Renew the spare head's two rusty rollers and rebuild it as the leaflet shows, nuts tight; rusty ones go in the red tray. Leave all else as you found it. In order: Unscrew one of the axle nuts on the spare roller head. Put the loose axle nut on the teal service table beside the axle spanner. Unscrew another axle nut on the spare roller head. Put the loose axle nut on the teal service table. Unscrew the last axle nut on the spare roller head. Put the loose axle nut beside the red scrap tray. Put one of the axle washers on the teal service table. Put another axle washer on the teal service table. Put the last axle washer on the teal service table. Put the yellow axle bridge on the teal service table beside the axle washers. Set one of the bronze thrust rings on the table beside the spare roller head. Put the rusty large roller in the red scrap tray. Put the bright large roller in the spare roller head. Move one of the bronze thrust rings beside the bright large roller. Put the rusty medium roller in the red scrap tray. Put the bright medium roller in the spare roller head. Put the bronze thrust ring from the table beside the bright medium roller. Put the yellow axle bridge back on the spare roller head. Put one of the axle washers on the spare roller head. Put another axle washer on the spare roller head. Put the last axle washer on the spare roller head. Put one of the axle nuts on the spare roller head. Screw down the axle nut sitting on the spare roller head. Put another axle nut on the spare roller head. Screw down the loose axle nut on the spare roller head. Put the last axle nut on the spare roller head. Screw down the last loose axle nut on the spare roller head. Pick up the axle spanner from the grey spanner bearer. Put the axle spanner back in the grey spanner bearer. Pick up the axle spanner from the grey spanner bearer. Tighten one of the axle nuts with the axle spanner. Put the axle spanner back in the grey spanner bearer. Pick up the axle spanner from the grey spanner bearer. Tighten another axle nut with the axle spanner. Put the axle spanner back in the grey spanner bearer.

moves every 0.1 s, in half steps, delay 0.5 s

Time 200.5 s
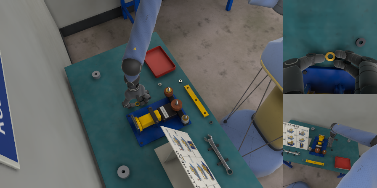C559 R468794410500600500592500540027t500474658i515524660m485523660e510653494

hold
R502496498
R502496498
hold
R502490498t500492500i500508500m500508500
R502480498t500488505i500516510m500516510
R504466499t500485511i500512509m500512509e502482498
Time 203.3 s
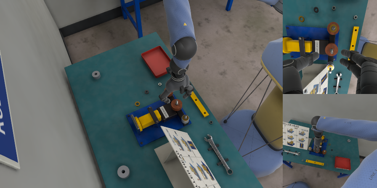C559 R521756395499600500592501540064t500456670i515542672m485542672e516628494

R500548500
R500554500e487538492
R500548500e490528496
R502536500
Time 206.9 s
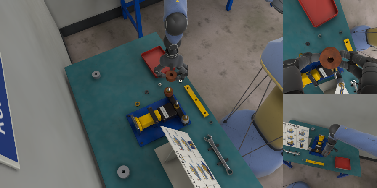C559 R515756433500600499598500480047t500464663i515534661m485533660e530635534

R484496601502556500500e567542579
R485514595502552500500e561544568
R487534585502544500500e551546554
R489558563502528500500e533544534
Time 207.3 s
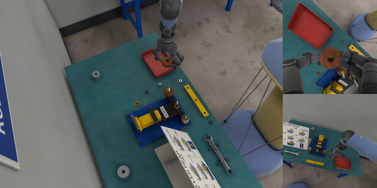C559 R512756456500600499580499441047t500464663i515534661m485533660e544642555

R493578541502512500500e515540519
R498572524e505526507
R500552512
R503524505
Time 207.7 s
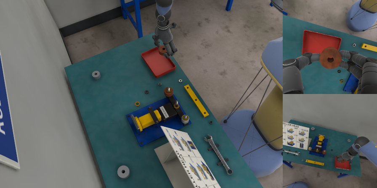C559 R508760478501600499551499414047t500464663i515534661m485533660e558651570

hold
hold
hold
Rt500514493i500491498
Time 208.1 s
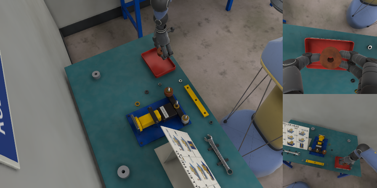C559 R507776485501600500547499412047t500464663i515534661m485533660e559657572

hold
R500494498
hold
hold
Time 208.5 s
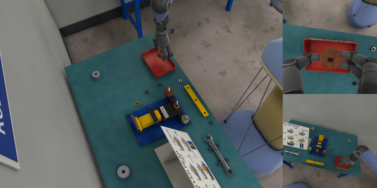C559 R507777485501600500547500412047t500464663i515534661m485533660e560658573

hold
R504510499500502502500
R506526501
R506536501500502500500
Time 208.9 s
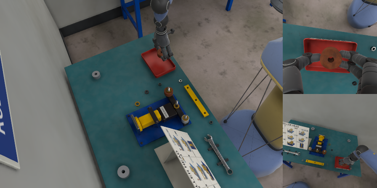C559 R507777485501600500547500412047t500465662i515534662m485533661e559658572

R504538501500502500500e498528502
R504532499
R504526499
R502522498
R504518499
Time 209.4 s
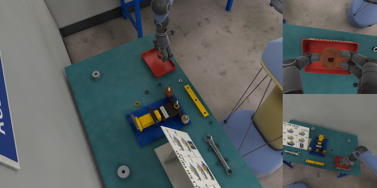C559 R507782486500600500546500411047t500465662i515534662m485533661e558659572

R504508499e504518503
R502498500e505510505
Re504504503
R502494498
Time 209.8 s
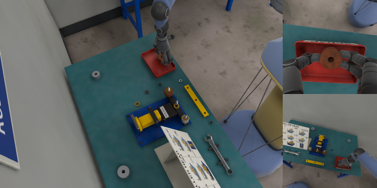C559 R507790486500600500545500411047t500465662i515534662m485533661e557663571

hold
hold
hold
R502492498
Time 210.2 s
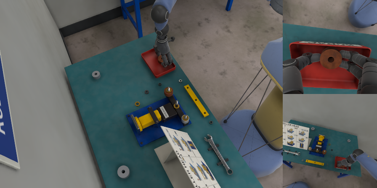C559 R507793486500600500545500411047t500465662i515534662m485533661e557665571

hold
hold
hold
R502492498t500507497i500495499m500495499
R502488498t500499500i500499500m500499500
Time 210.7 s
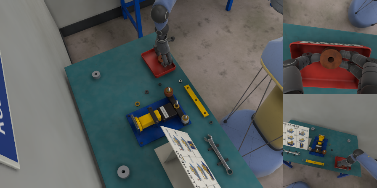C559 R507793486500600500545500411047t500465662i515534662m485533661e557665572

R502484498t500498503i500501503m500501500
R502484500t500498504i500503504m500503501
R502484500t500497507i500504507m500504504
R502486498t500494509i500506510m500509512
Rt500494506i500504506m500507510
Rt500497501m500504506
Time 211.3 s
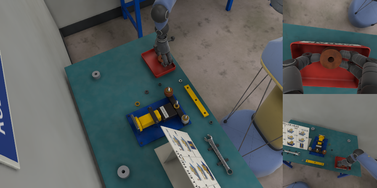C559 R507792486500600500545500411049t500463662i515535662m485534661e558665572

Rt500496500m500500501
Rt500499499m500499500
Rt500501499
Rt500502499i500501500
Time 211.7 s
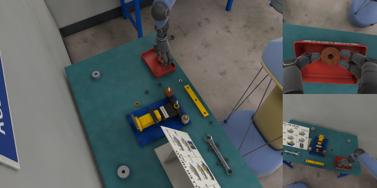C559 R507789486500600500545500411061t500458671i515541672m485541669e558664572

R504498501
hold
hold
hold
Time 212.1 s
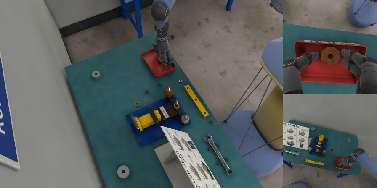C559 R507789486500600500545500411066t500454672i515542672m485543672e558664572

R502484498
R502472498
R504466499
R503460496
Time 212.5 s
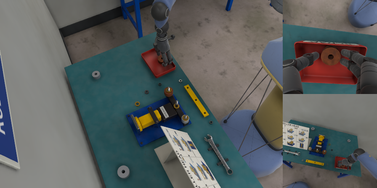C559 R508789486500600500545500411064t500456671i515542672m485543672e558664572

R499452492
R498442489
R497424483e497474493
R493410472
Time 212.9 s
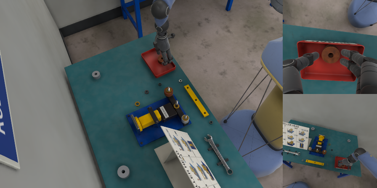C559 R508785486500600500545500411064t500456671i515542672m485543672e560664573

R488412451
R482428432
R475456414e435448434
R470480403500502498500e427436416
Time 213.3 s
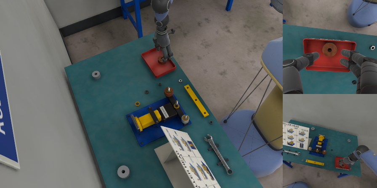C559 R507772484500600500545500411064t500456671i515543672m485543672e560660573

R469492399e430450415
R469496399e435472418
R471496401e438484414
R471496401500502502500e442486415
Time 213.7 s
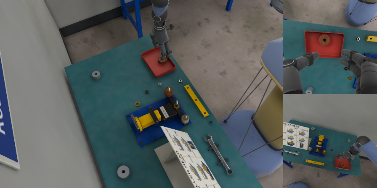C559 R502757470500600500545500411064t500456671i515543672m485543672e550650563

R471496399e446488413
R471498399e450492412
R469498399e455494411
R469496399e457496407
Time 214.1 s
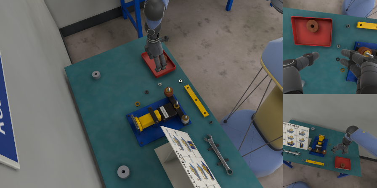C559 R495757448501600501544500410064t500456671i515543672m485543672e534641543

R469496399e461500410
R471496399498502502500e465502409
R471496399e469504409
R471496399e472504404
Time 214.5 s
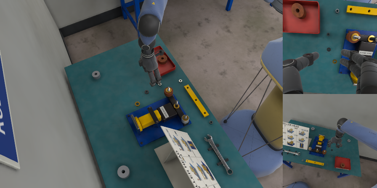C559 R487757425500600501544500410064t500456671i515543672m485543672e522638521

R469498399500500502500
R469498399
R469496399
R471496399500502502500e487508398
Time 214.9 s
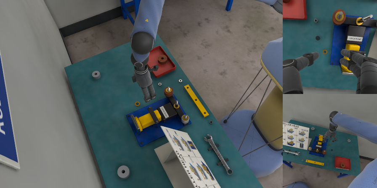C559 R480756403501600500543500410064t500456671i515543672m485543672e514636499

R471496399e492508395
R469496399e496510394
R469498399
R469498399
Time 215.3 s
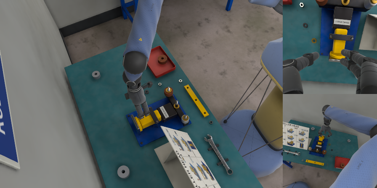C559 R472757380501600500543500410064t500456671i515543672m485543672e510638477

R469498399
R469496399500502502500
R471498399
R471502401e530528373
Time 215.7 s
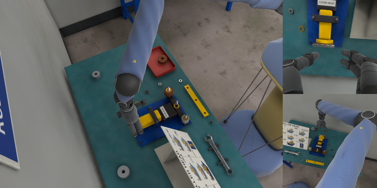C559 R465757358501600501542500409064t500456671i515543672m485543672e509639452

R470518405e537540372
R474540416499502504500
R482568440
R488584461499500504500
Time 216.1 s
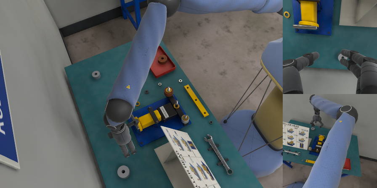C559 R458757336502600501541500409064t500456671i515543672m485543672e512644426

R494574479
R498552489
R501526496
hold
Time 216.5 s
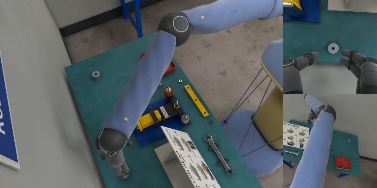C559 R452766318501600500540500408064t500456671i515543672m485543672e520655401

hold
hold
hold
hold
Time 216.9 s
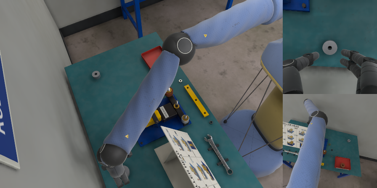C559 R450779314501600500540500408064t500456671i515543672m485543672e522665394

R502500502
R503500505
hold
hold
hold
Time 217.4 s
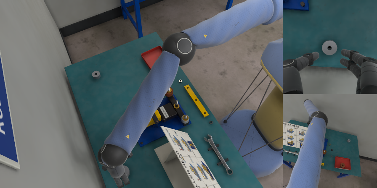C559 R450779314500600500540500408064t500456671i515543672m485543672e522665395

R511514504
R517530507
R517540509
R513538506
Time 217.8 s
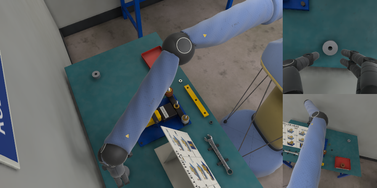C559 R450779315500600500540500408064t500456671i515543672m485543672e522665395

R512534502
R506526501t500502497i500496494m500495494
R504516501t500505492i500495493m500495493
R504510499i500495492m500495492
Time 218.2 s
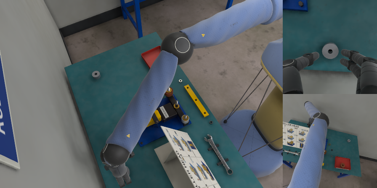C559 R452785316500600500540500408064t500456671i515543672m485543672e520667398

R504508499t500503494i500496492m500496492
R504506501i500496494m500496494
R504506501t500501498i500496497m500496497
R504504501t500502497i500501500m500501501
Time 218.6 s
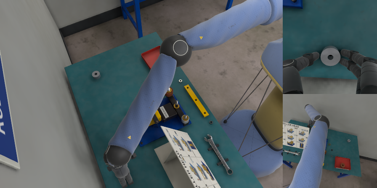C559 R453791316500600500540500408058t500459668i515539668m485538668e520671398

R504502501t500503498i500501500m500499500
Rt500503503i500497499m500496499
Rt500508502i500492497m500491496
Rt500512500i500489496m500488495
